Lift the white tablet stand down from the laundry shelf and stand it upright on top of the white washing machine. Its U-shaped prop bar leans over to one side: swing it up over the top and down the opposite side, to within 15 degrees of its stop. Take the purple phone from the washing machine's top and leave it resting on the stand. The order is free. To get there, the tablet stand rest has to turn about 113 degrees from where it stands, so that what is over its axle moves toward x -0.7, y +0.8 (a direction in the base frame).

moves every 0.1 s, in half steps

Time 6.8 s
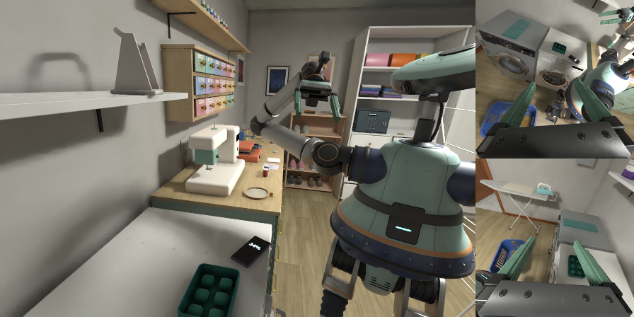C518 R549517391486546412401492512080e524538483 L670518322419557515493465594080e745535355

hold
R500496500 L500496500
R500484500e500484500 L500484500e500484500
R500468500e498468500 L500468500e500468500
R500456500e500456500 L500456500e500456500
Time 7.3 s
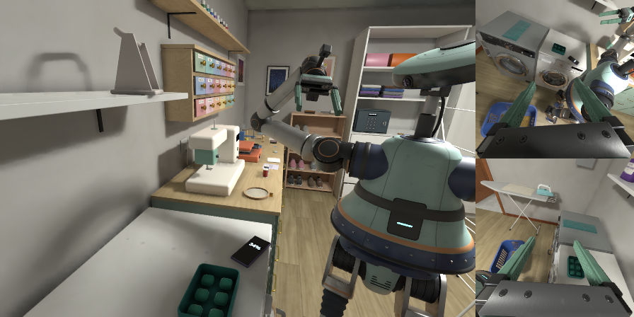C518 R549512391486546412401492512080e524534483 L670512322419557515493465594080e745531356

R500448500e505450503 L500448500e498448501
R500448500e505450503 L500448500e498448501
R500456500e500456500 L500456500e500456500
R500458500e498458500 L500458500e500458500
R500458500e500458500 L500458500e500458500
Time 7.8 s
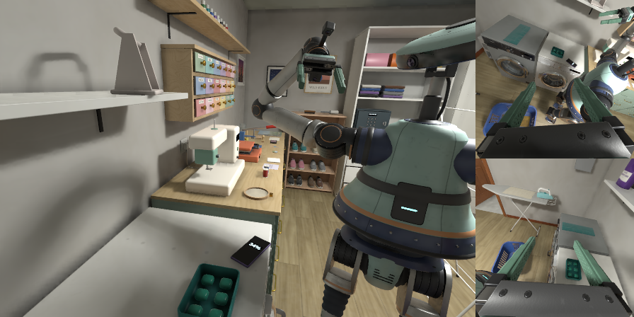C518 R549499391486546412401492512080e525521483 L670500322419557515493465594080e745518356

R500460500e500460500 L500460500e500460500
R500460500e500462500 L500460500e500462500
R500462500e498462500 L500462500e500462498
R500470500e493468496 L500470500e503470497
R500484500e493482496 L500482500e503482497
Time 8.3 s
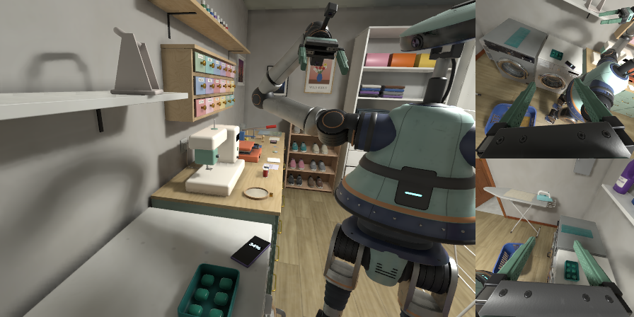C518 R549489391486546412401492512080e525511483 L670490322419557515493465594080e745508356

Re497494497
hold
R500498500 L500500500
hold
hold
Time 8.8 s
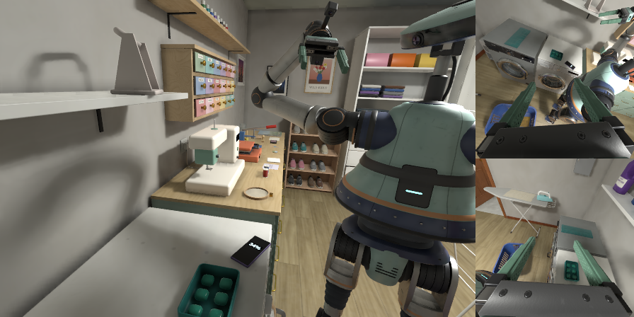C518 R549489391486546412401492512080e524510483 L670490322419557515493465594080e745507355

R483500504500506500468
R462500512502514500500
R435498522504524501500
R416498527504532501500
R406498532504536501500
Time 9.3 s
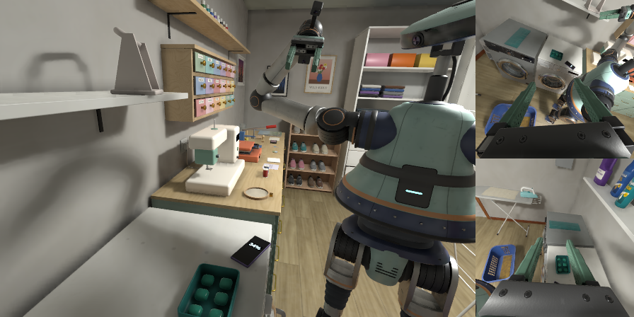C518 R534489396469548418405492531048e523513482 L670490322419557515493465594080e745507355

R402498533506538501500
R404498533506538501500
R406496533505538503500
R406496533503536503500
R404496531504538501500
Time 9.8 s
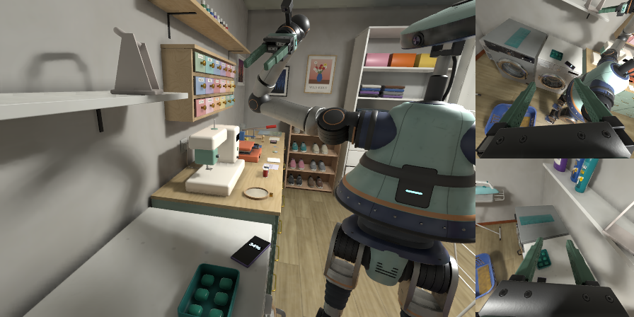C518 R508488405444551435421489560048e521515481 L670490322419557515493465594080e745507355

R405494527504538499500
R406490525505536497500
R407486519503536497500
R409484514501536494500e516452500
R412480508500536492500e518440492
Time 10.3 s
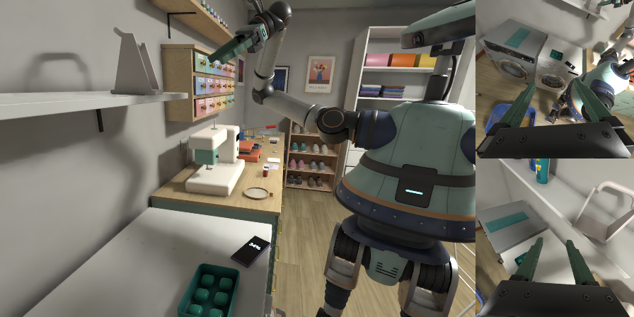C518 R483485410428556459445490583048e525507482 L670490322419557515493465594080e745507355

R411476502498534489500
R413474496499534487500
R415472493497532487500
R416470489495532486500
R418470489495532485500
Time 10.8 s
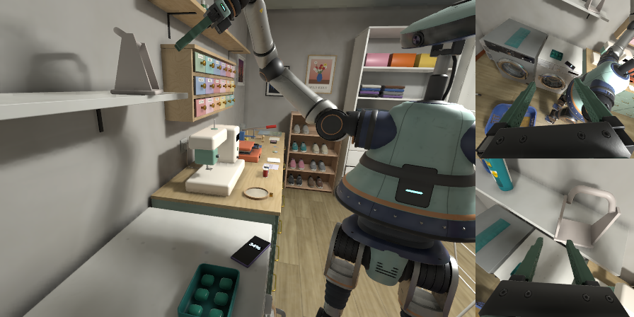C518 R460478409427566481472498596048e530486471 L670490322419557515493465594080e745507355

R437476489496524489500
R457482490497516495500
R479490495499508498500
R494496499
hold
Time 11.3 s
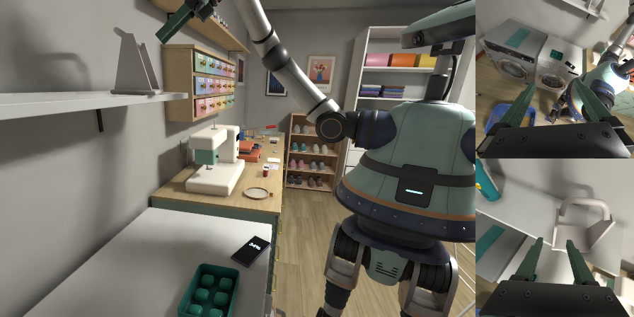C518 R452475408429569487482500598048e530478458 L670490322419557515493465594080e745507355

hold
R490508498500500500492
R480518497
R466530496
R456538494
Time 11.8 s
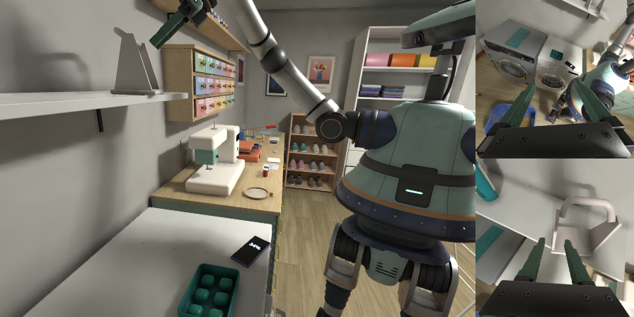C518 R448478407429569487482500598040e529479458 L670490322419557515493465594080e745507355

R450544493
R451544491
R451544491
R452542493
R463532493
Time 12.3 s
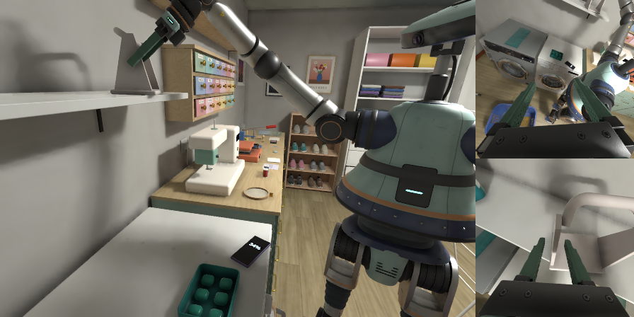C518 R433491405429569488483500598040e523484454 L670490322419557515493465594080e745507355

R474522496
R488510497
hold
hold
R500498500500500502460
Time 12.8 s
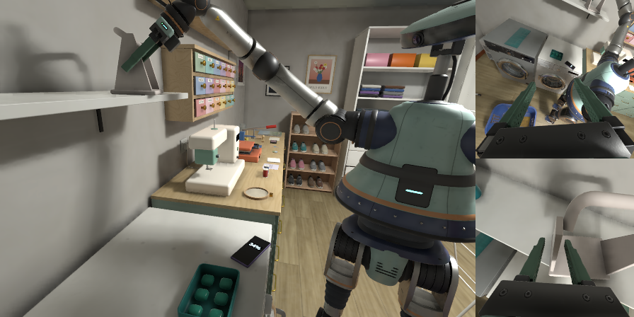C518 R431493405428569487483500598040e522485453 L670490322419557515493465594080e745507355

hold
hold
hold
hold
hold
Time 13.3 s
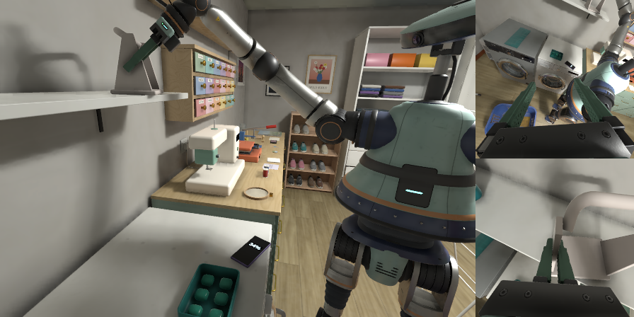C518 R431493405428568487483500598008e522485454 L670490322419557515493465594080e745507355

hold
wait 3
R502490500
R509480498
R536472486502492500500
R566472474501482502500e512498529
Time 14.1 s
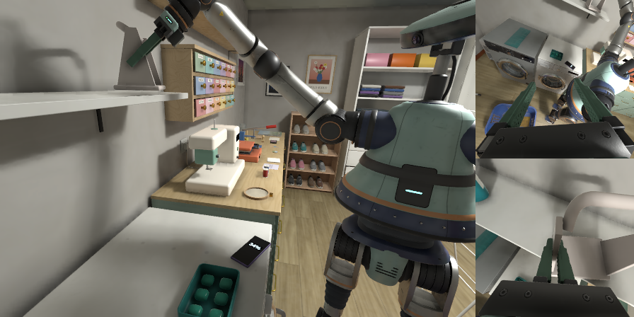C518 R434490403429569486481500598008e523484454 L670490322419557515493465594080e745507355

R588478465501476502500e510508544
R597492463502472500500
R602498460502470499500
R604500459500470498500
R607502457500468500500
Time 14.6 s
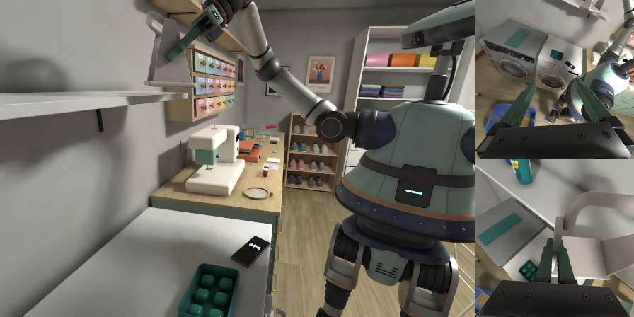C518 R462487392434568467454499589008e526486465 L670490322419557515493465594080e745507355

R602508458500466500500
R591526462502464499500
R571550469502464499500
R547574476500464500500e464580522
R524592483500464500500
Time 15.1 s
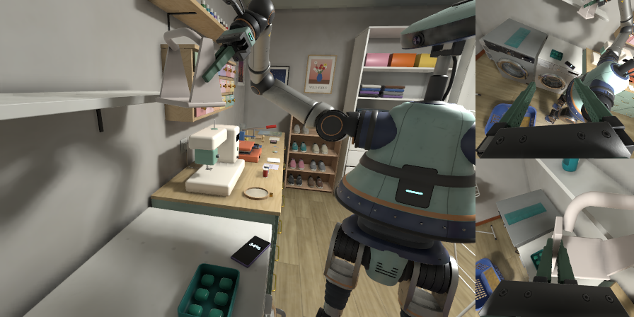C518 R482500383449568447428499569008e522498472 L670490322419557515493465594080e745507355

R511602488500466498500
R506606491500466498500
R504608493502468500500
R499604494502470500500
R497604497502472500500e499654461
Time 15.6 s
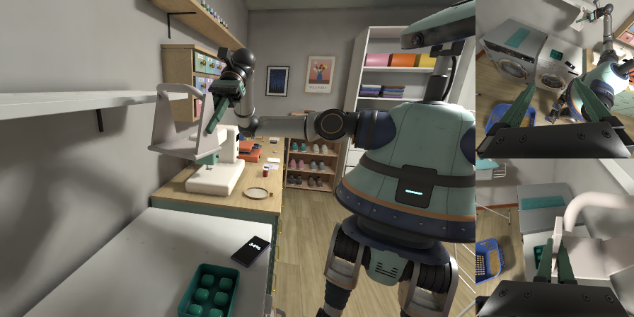C518 R482528381467568434410499544008e512536468 L670490322419557515493465594080e745507355

R496606501500472500500e519634472
R492606508500476500500e533612483
R487606511502478500500
R485602513502480500500
R482600514502482500500
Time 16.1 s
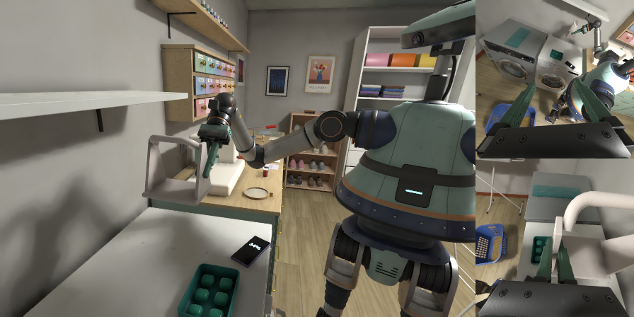C518 R479557383482568429403500524008e521566464 L670490322419557515493465594080e745507355

R480600516501482502500
R477600517500484502500
R477600519500484500500
R477600519502484500500
R479598520501484502500e521526497
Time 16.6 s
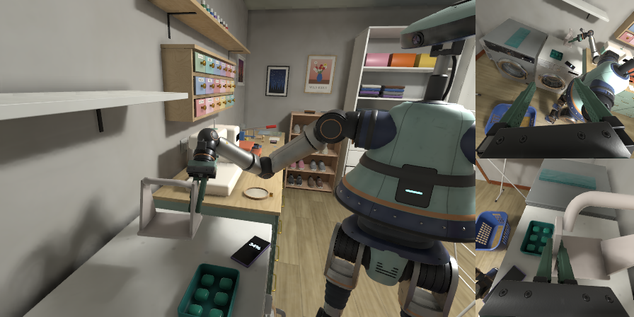C518 R473585388494568427400500508008e530577465 L670490322419557515493465594080e745507355

R479598520500486502500
R477600519500484502500
R477596519501484502500
R482576514501488502500
R489548510501494502500
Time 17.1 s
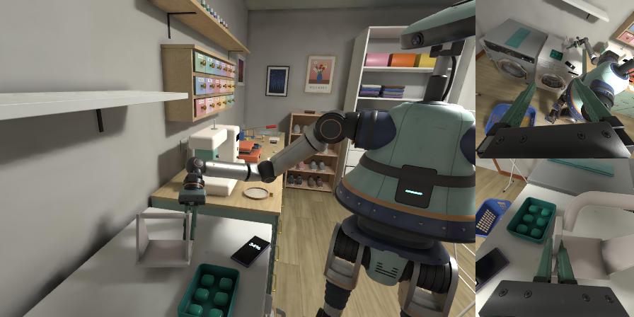C518 R468608392503568427400500496008e532580463 L670490322419557515493465594080e745507355

R494522507
hold
hold
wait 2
R500504500500498502500
R500512500
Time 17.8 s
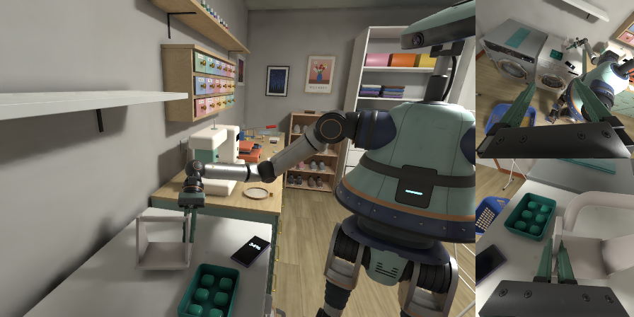C518 R467611393503568427400499495008e531580463 L670490322419557515493465594080e745507355

R500522500
R500528500
R500528500e507510487
R498520500e505508489
R500514500
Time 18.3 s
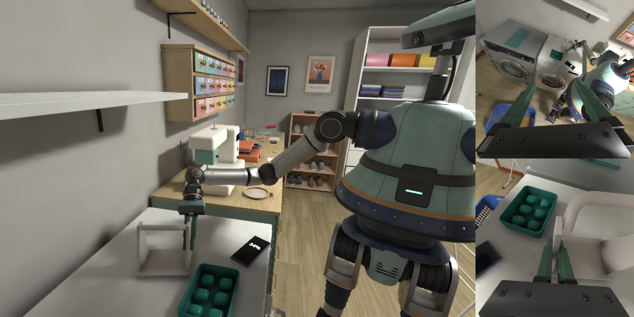C518 R467618393504568427400499494008e533582460 L670490322419557515493465594080e745507355

R500506500
hold
hold
R500502500
R500500498500498500528
hold
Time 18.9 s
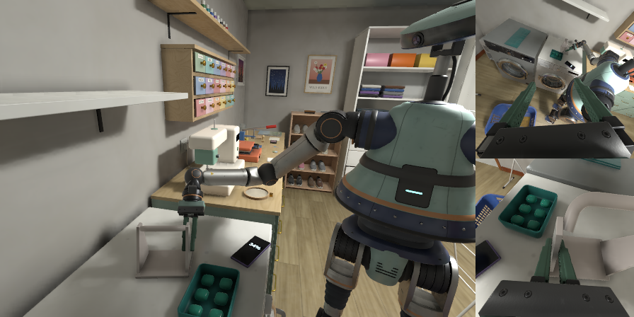C518 R467618393504568427400499494016e532582460 L670490322419557515493465594080e745507355

hold
hold
hold
hold
R500498502
R499488512
